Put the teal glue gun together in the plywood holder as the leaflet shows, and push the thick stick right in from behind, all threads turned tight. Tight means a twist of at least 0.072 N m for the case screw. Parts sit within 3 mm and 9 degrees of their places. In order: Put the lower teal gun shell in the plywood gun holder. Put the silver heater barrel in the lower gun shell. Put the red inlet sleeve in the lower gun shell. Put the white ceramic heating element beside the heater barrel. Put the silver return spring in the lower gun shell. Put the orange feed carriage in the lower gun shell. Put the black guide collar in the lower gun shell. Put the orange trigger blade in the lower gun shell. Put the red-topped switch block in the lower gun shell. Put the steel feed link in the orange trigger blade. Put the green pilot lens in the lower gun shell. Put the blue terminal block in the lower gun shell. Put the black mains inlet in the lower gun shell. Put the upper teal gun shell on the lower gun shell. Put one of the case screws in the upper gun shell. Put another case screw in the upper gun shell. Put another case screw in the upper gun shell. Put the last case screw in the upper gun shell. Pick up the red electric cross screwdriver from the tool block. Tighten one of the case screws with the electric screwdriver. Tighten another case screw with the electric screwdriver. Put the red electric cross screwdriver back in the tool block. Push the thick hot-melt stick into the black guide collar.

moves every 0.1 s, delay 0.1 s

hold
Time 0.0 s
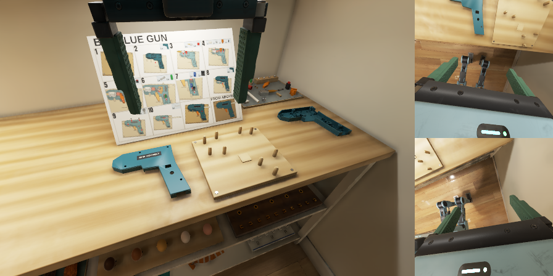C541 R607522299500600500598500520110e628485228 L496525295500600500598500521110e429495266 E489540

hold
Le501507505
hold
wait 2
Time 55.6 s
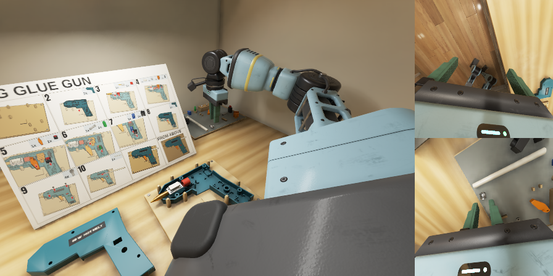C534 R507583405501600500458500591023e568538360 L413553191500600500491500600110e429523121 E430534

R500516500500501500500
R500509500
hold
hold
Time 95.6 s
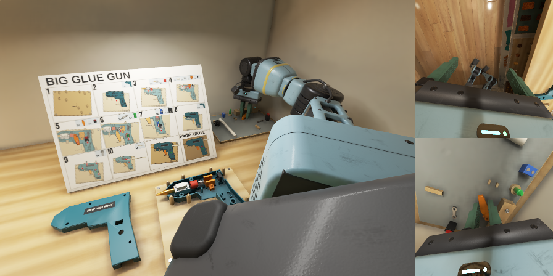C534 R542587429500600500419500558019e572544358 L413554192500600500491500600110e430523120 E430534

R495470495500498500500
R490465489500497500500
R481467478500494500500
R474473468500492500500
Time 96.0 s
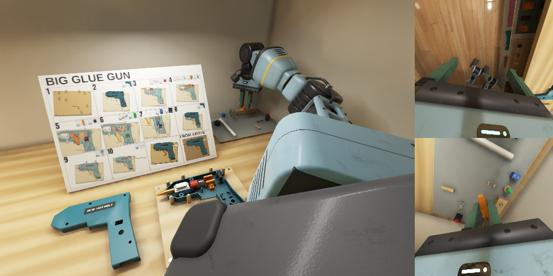C534 R537573424499600501416499554019e572544359 L413554192500600500491500600110e430523120 E430534

R475479467499492499500
R477482469499492500500e505495498 Le500501500
R477484470499492500500e506488496
R476484462499491500500e508486495
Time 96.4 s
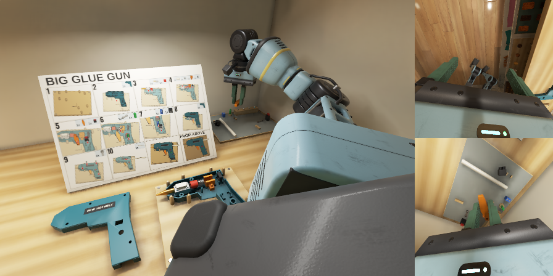C534 R527565410500600501410500543019e575542357 L413554192500600500491500600110e430523120 E430534

R473483451499488501500e510485494
R474485443499487500500e510489494
R477489440499487500500e510492494
R479496439499485500500e507498496
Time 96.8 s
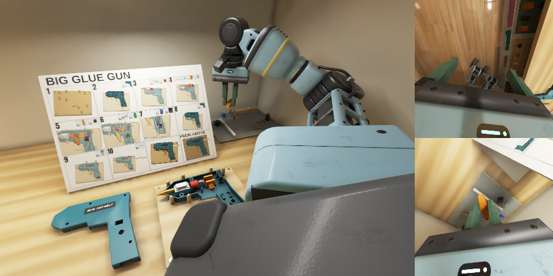C534 R517558386500600502403500526019e579537355 L413553192500600500491500600110e430523120 E430533

R477501440498484500500e499503501
R473507442498481500500e489509507
R470513445498478500500e480511511
R466517449498476500500e472512515
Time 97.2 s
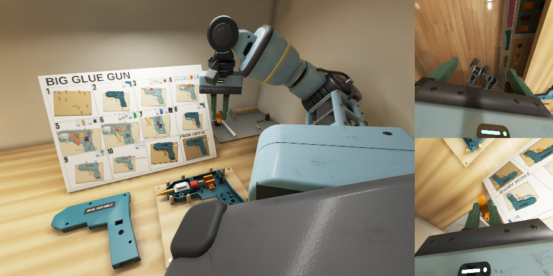C534 R506560361500600502400500497019e575540357 L413553192500600500491500600110e430523120 E430534

R464520452499475500500e467508515
R464520454499475500500
R466520456499476500500
R471517463499480501500
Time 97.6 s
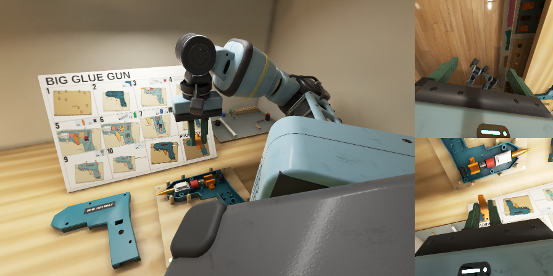C534 R491569341500600502408501461019e559542363 L413553192500600500491500600110e430523120 E430534

R476514470499484501500
R484513480499489500500e480497503
R491512489499494500500
R497508495
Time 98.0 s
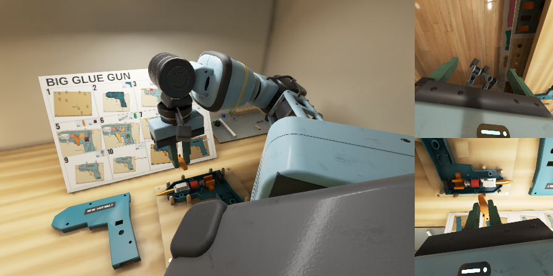C534 R483576332500600501416500445019e550542364 L413554192500600500491500600110e429523120 E430533

R499503499500499500500
hold
R500500500
Re501499500 Le500502501
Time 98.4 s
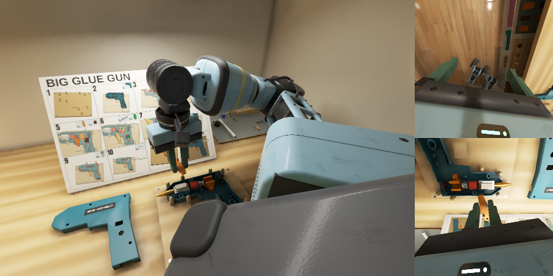C534 R483576331500600501417501445019e550542364 L413555192500600500491500600110e429523120 E430534

R500498500 L500498500
R500493500e502491499 L500494500e497503502
R500489500e503483499 L501488500e496502504
R500486500500500501500e503480499 L501486500e497497503
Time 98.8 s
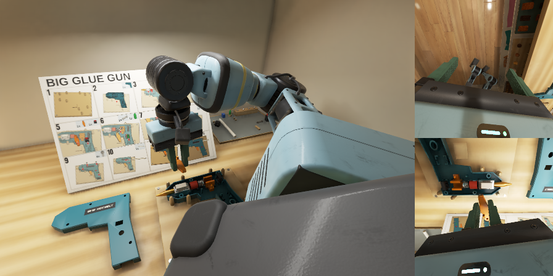C534 R483575331500600501417501445019e550540364 L412553192500600500491500600110e428526121 E430534

R500482500e503477498 L500482500e499493504
R500478500e502474498 L500477500e499489504
R500474500e501474498 L500475500500500500500e499488505
R500479500e500478499 L500479500e499488504
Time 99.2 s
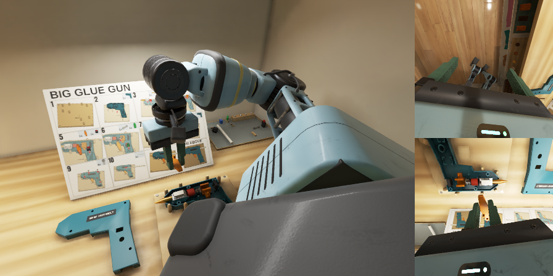C534 R480574332499600501417500445019e549537364 L410551192500600500491500600110e425529124 E430533

R500480500e501478499 L500481500e500487503
R500479500e501475499 L500479500e500484503
R500478500e502474498 L500478500e500483503
R500479500e502475498 L500479500500500501500e501483502
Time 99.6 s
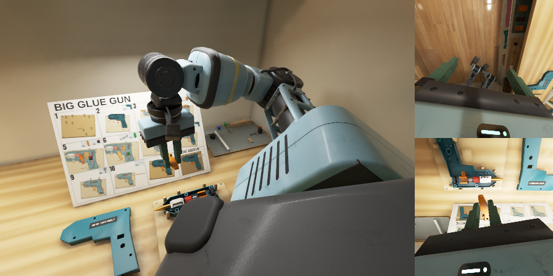C534 R478574333499600501417500445019e547536365 L408552193500600500491500600110e423532126 E430534

R500482500e501479499 L500482500e501485501
R500481500e501478499 L500481500e502482501
R499479500e501474498 L500479501e502478501
R500479499e501476498 L500479500e502480501
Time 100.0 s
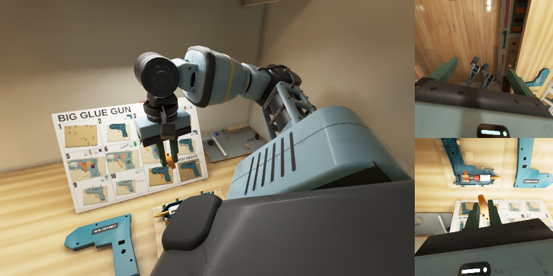C534 R476573334499600501417500445019e545534365 L406551194499600500491500600110e421532128 E430533

R500482499e502480499 L500482500e502483500
R500483500e502479499 L500482500e502483500
R500480501e503475498 L500480500e502479500
R500479500500500501500e503474498 L500480500e503479500
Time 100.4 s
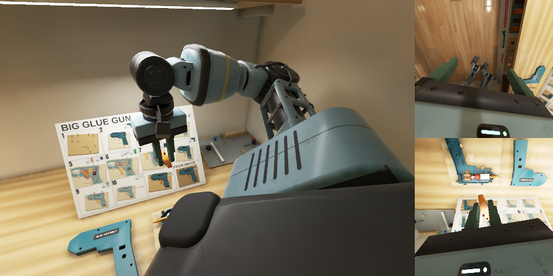C534 R473574335499600501417500445019e544533365 L403551195499600500491500600110e420533129 E430534

R500479500e503474498 L501479500e503479500
R500477500e502470497 L500476500e504477500
R500477500e502469497 L500477500e504477500
R500478500e503468496 L500478500e505478500
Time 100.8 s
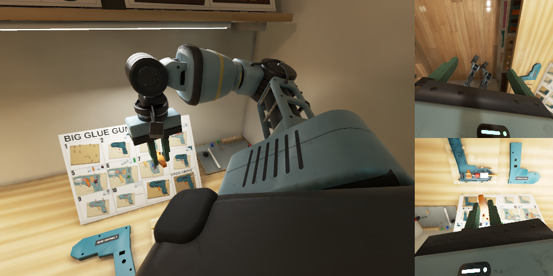C534 R470575336498600501417499445019e541531365 L400552196499600500492500600110e417534130 E430534

R500479500e503469496 L500479500500500501500e505480500
R500479500e503469496 L500480500e505480500
R500480499e503467495 L501480500e506480501
R500480500e504465494 L500480500e506480501
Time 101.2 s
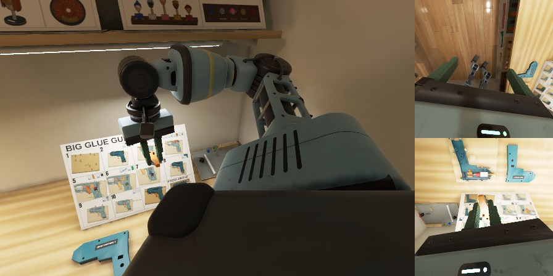C534 R464576338498600501417499445019e537528365 L394554198498600500492500600110e414535133 E430534

R500483500e504468494 L500482500e507481501
R500485500e503468494 L500486500e508483501
R500487500e502463492 L499488500500500499500e510482500
R500492500e500470492 L499493501e508487501
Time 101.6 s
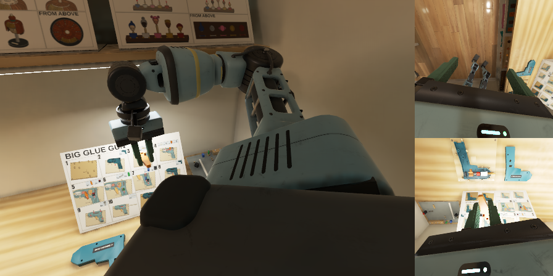C534 R456580341498600501417499445019e530523365 L386558201499600500491499600110e410538136 E430534

R500498500500500499500e498483495 L499500501e503496501
R500502500e497495498 L499503500500500499500
Re499499499 L499499500
R500497500
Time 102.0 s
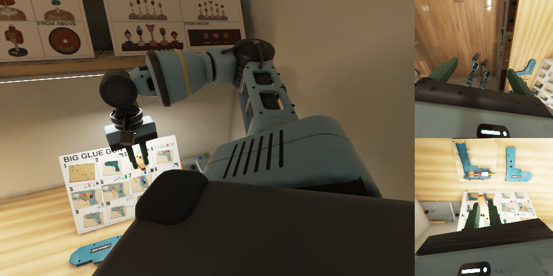C534 R454582341500600501416500445019e527521364 L383560202501600500491500600110e409539137 E430534

hold
hold
R503508498
R506521495
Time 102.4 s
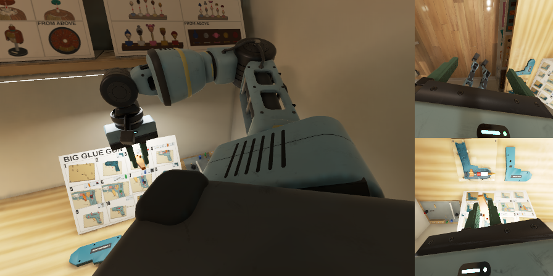C534 R454583341499600501417500445019e528521364 L383560202500600501492499600110e408539137 E430534

R511538491
R515551487500500500500
R517558485
R517561484500500500500
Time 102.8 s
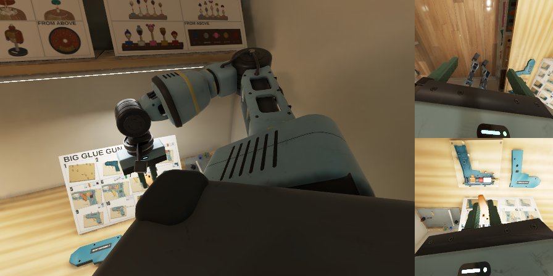C534 R460605336500600501417501445019e527528366 L383560202500600501492500600110e408539137 E430534

R517562484e488518504
R517561484e484519504
R518560485e478519502
R516557486e473518500
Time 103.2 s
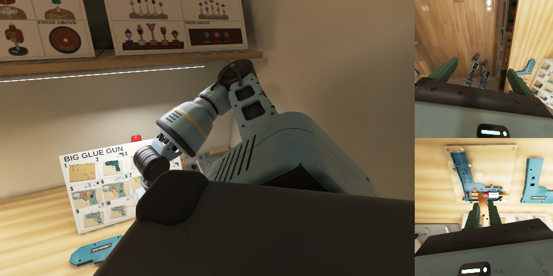C534 R467632329500600502417501445019e519535368 L383559202500600501492499600110e408539137 E430534

R514552488499500500500e472518499
R509540492e471511496
R505528496500500500500e473504495
R503519498e478502495
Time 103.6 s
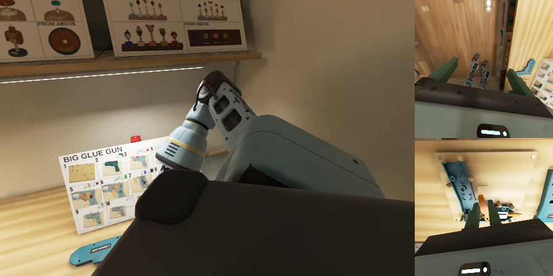C534 R472652326500600501417501445019e506541366 L383560202500600500491500600110e408539137 E430534

R500508500e488499497
R500502501
R500500500
hold
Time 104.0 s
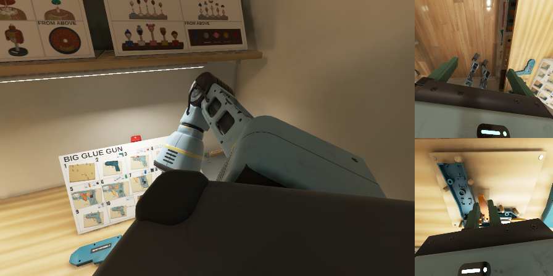C534 R472654325500600501417501445019e503541365 L384560202500600501492499600110e408539137 E430534

hold
hold
R500501501
R500503502500502501500e496499498
R500504501e493499497
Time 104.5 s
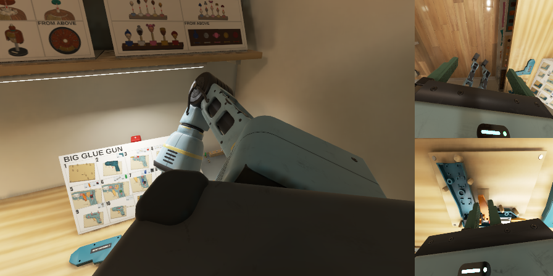C534 R472655326500600501416500446019e502540365 L383560202500600501492499600110e408539137 E430534

R499503500501501500500e492499497
R500503500e493500498
R500503500e496500499 L500500500
R500504500
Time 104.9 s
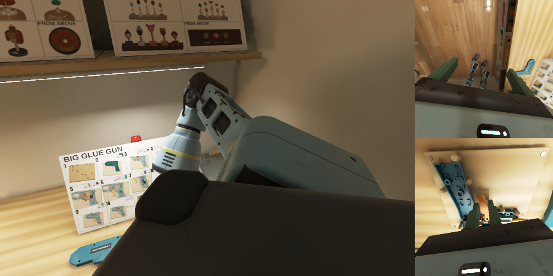C534 R472656326500600502415501447019e499540364 L383560202500600500492500600110e408539137 E430534

R500504501
R500506501
R500506500
R500505500
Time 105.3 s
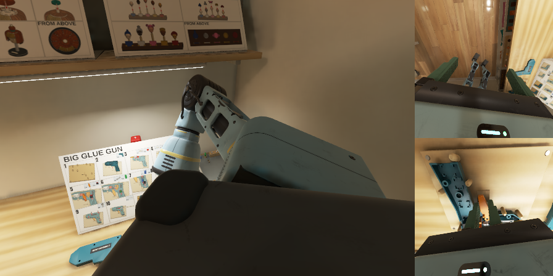C534 R472658326500600502415501447019e498542364 L383560202500600501491499600110e408539137 E430534

R500505500
R499504500
hold
hold
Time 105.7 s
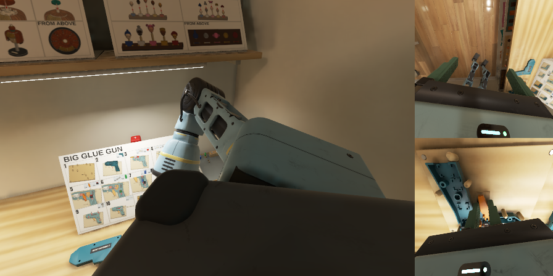C534 R472660326500600502415501447019e497543364 L383560202500600501491499600110e408539137 E430534

R500500500500500500510
R500500500500500500504
R500499500
R501492501
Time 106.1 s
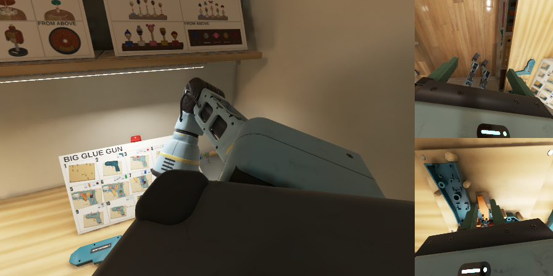C534 R472660326500600502415501447023e497543364 L383560202500600501491499600110e408539137 E430534

R500482501
R500471501500503500500
R499465503499508500511
R497469508499517499500
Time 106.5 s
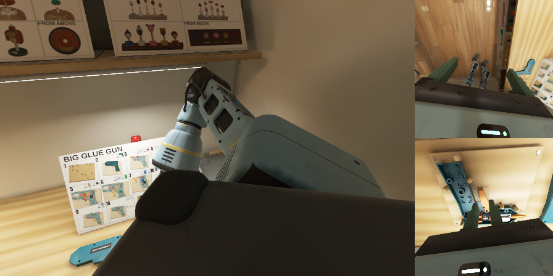C534 R472648327499600501412500452030e503534364 L383560202500600501492499600110e408539137 E430534

R496477512498527499500e528491505
R495479516498536499500e533498506
R494477518497540499500e535498505
R494476518497542500500
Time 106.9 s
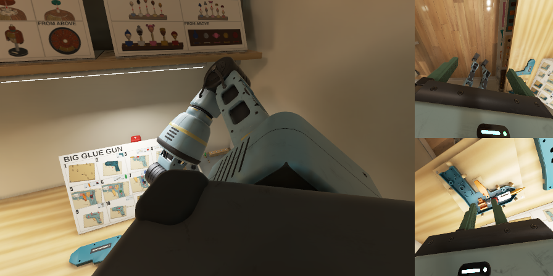C534 R469638333500600498400500500034e517532367 L383560202500600501492499600110e408539137 E430534

R495477518497542500500
R493477519497542500500
R493477519497542501500
R493477519498541502500
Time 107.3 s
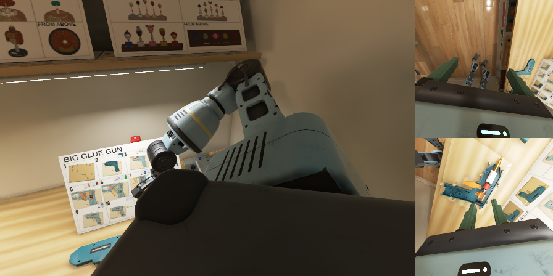C534 R467627341496600494421501561034e532534368 L383560202500600501491499600110e408539137 E430534

R493476519499541502500
R493476519499542502500
R493476520499542502500
R493477520499542502500
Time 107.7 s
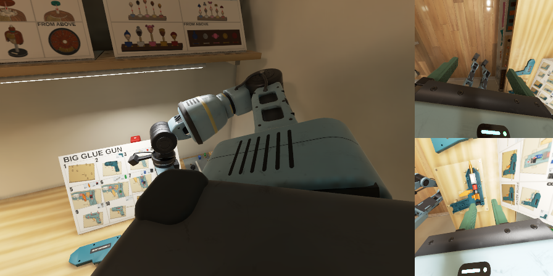C534 R463617350488599497473500596034e542540367 L383560202500600501491499600110e408539137 E430534

R493477520499542503500e511515500
R495478522500542503500e507514500
R497480523501542502500e505509500
R500483524502542502500e503507500
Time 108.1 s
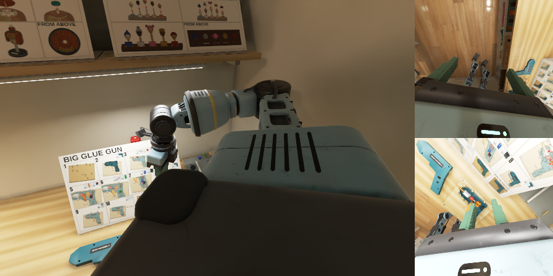C534 R461607359485599505537501593034e546545367 L383560202500600501491499600110e408539137 E430534

R502486524502539502500e501504501
R502491516501525502500e500499501
Re500498501
R500500500e499499500
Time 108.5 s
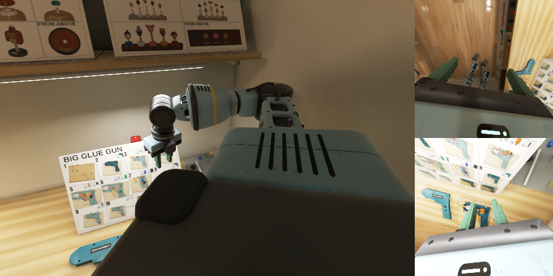C534 R462603366486598513569501572034e546547367 L383560202500600501492499600110e408539137 E430534

Re499500500
hold
hold
hold
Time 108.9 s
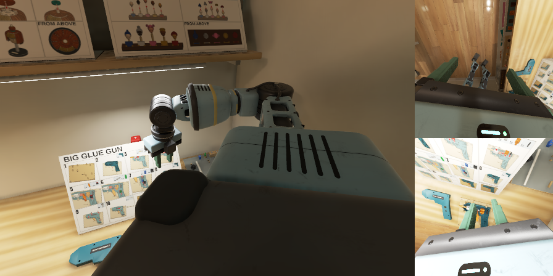C534 R462603366485598513569501573034e546546367 L383560202500600501492499600110e408539137 E430534

hold
Re498483499
Re496472497
Re497473497
hold
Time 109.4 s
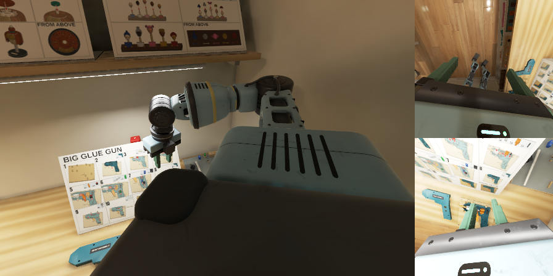C534 R462603366486598513569500573034e545537366 L383560202500600501491499600110e408539137 E430533

hold
hold
hold
hold
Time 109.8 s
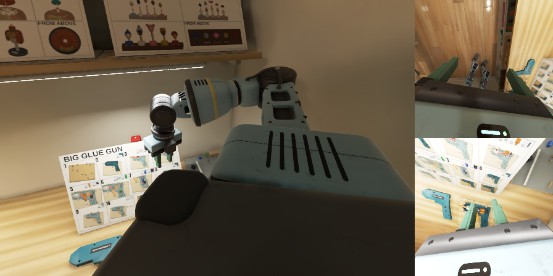C534 R462603366485598513569501573034e546536366 L383560202500600501492499600110e408539137 E430534

R501498505500507500500
R503497511501515500500
R507496520502525500500
R511495528502534501500
